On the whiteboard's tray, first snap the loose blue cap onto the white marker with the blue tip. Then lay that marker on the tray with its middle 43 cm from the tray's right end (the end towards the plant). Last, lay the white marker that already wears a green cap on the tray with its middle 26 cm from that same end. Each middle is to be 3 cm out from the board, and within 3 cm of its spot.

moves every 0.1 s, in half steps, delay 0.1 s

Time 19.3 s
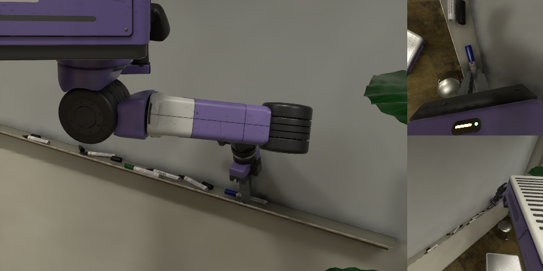C520 R541666584515595527547469582020e545575486

hold
hold
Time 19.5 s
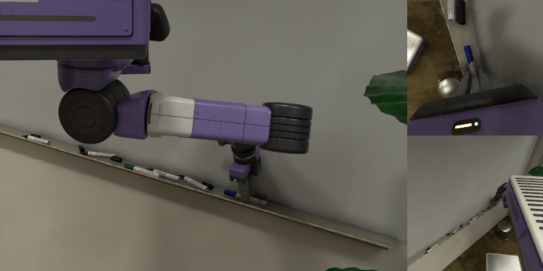C520 R541666584515595527547469582022e545575486

hold
hold
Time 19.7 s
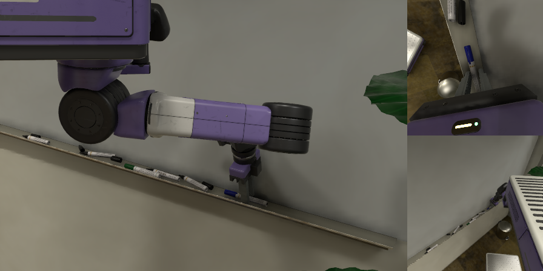C520 R541666584515595527547469582022e545575486

hold
hold
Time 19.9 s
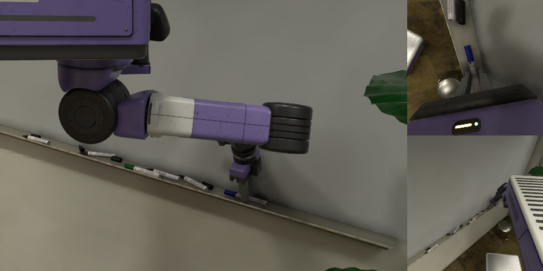C520 R541666584515595527547469582022e545575486

hold
hold
R494474492
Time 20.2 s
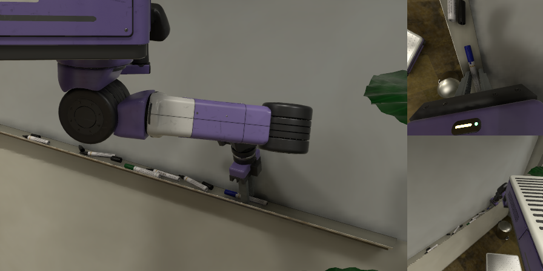C520 R541666584515595527547469582022e545575486

R484454489
R460456502498500500500
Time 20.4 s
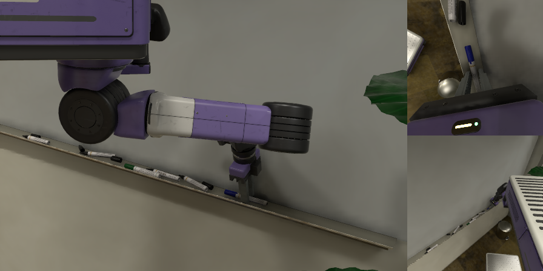C520 R540663583515595527547469582022e545572484

R433468521
R415484537498498502500
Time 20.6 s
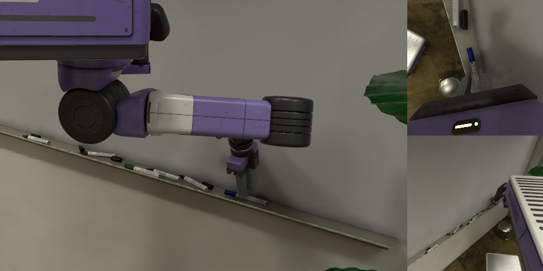C520 R535659584515595527547469583022e545570488

R410494543498500502526
R408498544498500502500
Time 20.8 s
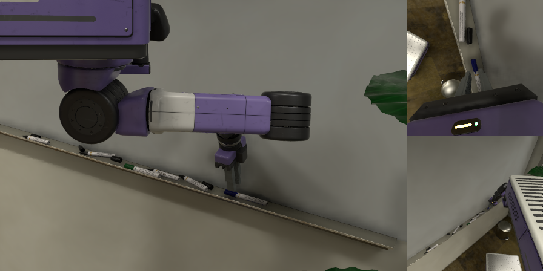C520 R525658589514595526547470583022e545571496

R408498544498500500500
R406498544498500500500
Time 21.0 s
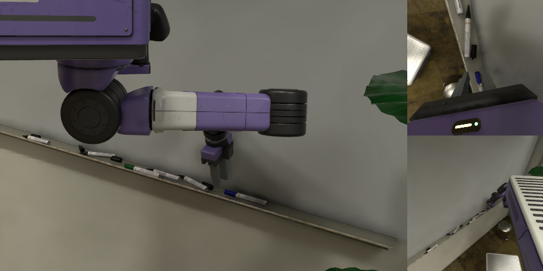C520 R515658594514596525548471583048e544572506

R406496542496500502500
R408496542
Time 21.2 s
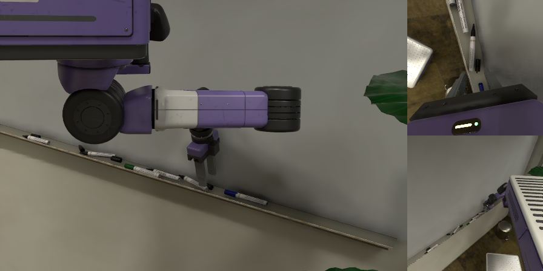C520 R505658599514596524548472583048e542573516

R408498544498500502500
R408498544
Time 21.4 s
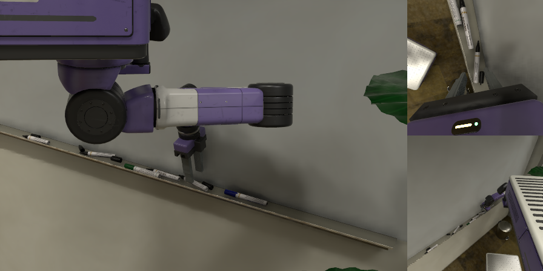C520 R495658604513596523548473584048e538574527

R408496542498500502500
R408496542
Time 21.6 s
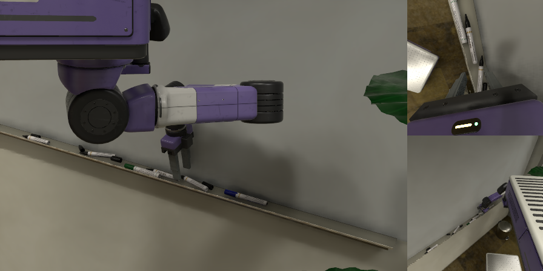C520 R485658609513597522548474584048e534575537

R408498544498498502500
R408498542e443514580
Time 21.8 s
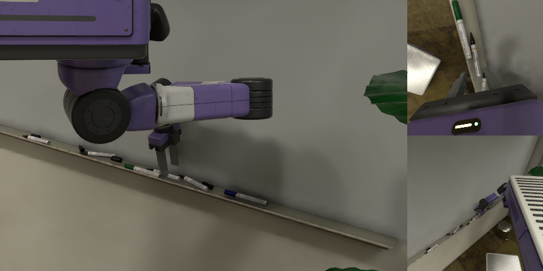C520 R475658614512597521548475584048e528576546

R410496541498500502500e439518574
R423496535e444514562
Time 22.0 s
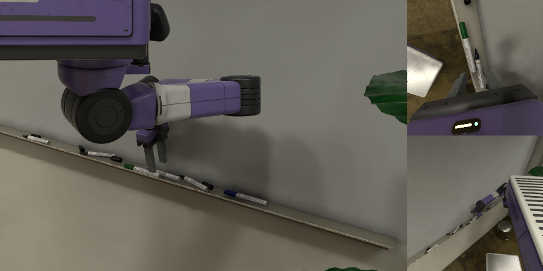C520 R465658619512597520548477585048e522578555

R441496528e454506546
R467500513e475500525
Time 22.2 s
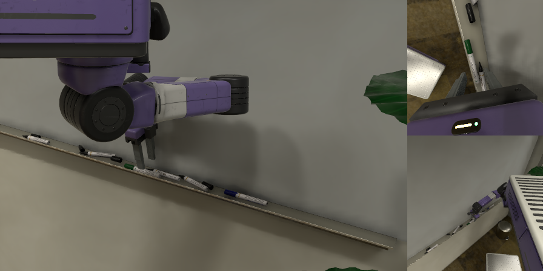C520 R457658623511597520548477585048e516579560

Re492500508
hold
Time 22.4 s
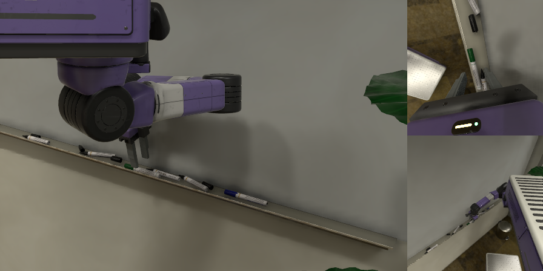C520 R455658624511597520548477585048e515579561

hold
hold
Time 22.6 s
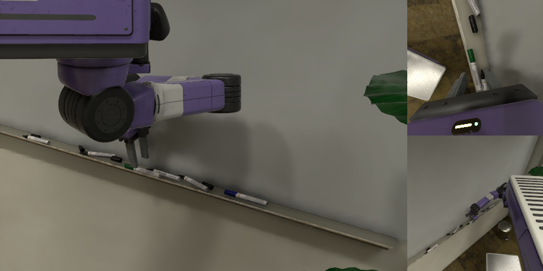C520 R455658624511597520548477585048e515579561

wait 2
R502496496
hold
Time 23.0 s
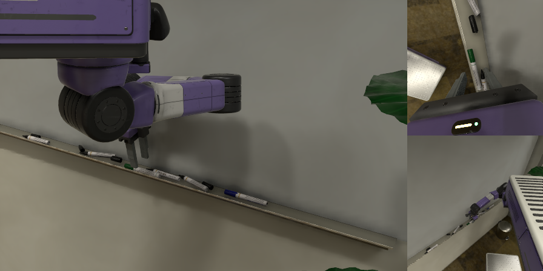C520 R455658624511597520548477585048e516579561

hold
hold
